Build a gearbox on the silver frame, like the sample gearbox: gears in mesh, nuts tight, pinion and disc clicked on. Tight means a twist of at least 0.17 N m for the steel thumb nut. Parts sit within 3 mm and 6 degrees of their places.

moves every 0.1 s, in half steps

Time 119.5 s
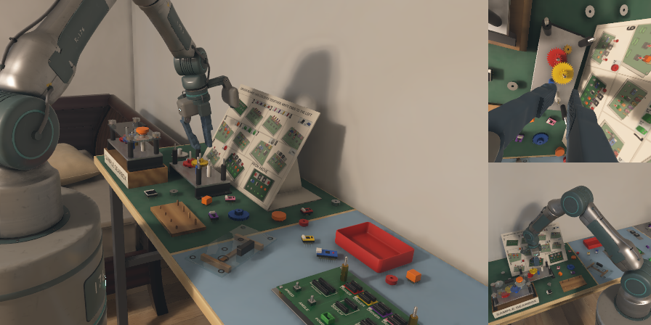C520 R480610577519598511587479544023e435487503

R559496384497534505500
R558498381497532503500
R557500383497534503500
R556504383497534503500
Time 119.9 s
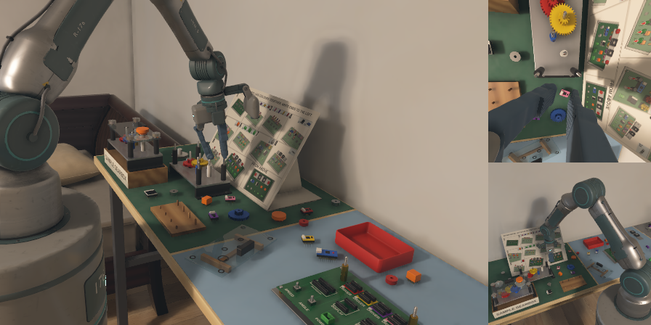C520 R493610553517598505596482521023e441481492

R558516384497534503500
R555530389497534504500
R548542402498532504500
R537542421498526502500
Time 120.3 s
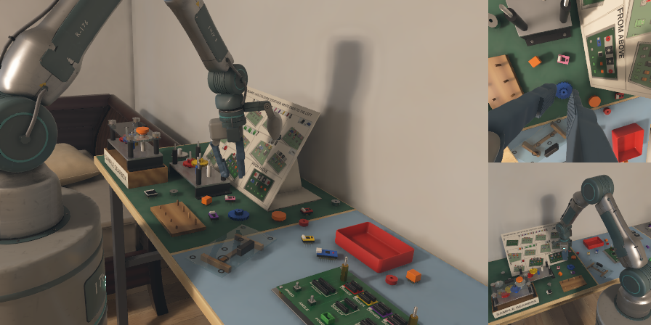C520 R504616530514599501599486498023e449481485

R523534446498518500500
R512520471500512500500
R503508488
hold
